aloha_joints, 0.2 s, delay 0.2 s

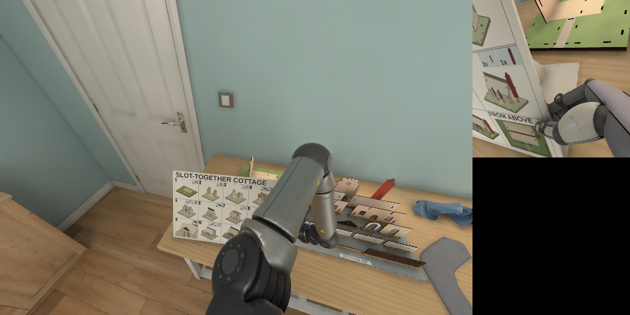R joints 48 114 13 109 84 -77 -85, 18 -407 81, 85 35 -40, 13 -86 -49, 0, tips 13 34 104, 20 44 106, 4 44 104, -9 36 47. Torso joints 830. Base. Head -75 40. Camera 72 -85 713, 20 -74 -64, -96 -27 0
[0.842, 1.988, 0.224, 1.909, 1.460, -1.349, -1.480, 0.00, 0.013, 0.034, 0.104, 0.020, 0.044, 0.106, 0.004, 0.044, 0.104, -0.009, 0.036, 0.047, 0.830, 0.000, 0.000, 0.000, -1.301, 0.698]

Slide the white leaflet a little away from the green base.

[0.888, 2.001, 0.159, 1.926, 1.459, -1.364, -1.504, 0.00, 0.015, 0.054, 0.096, 0.017, 0.033, 0.101, 0.004, 0.037, 0.101, -0.009, 0.036, 0.047, 0.830, 0.000, 0.000, 0.000, -1.299, 0.699]
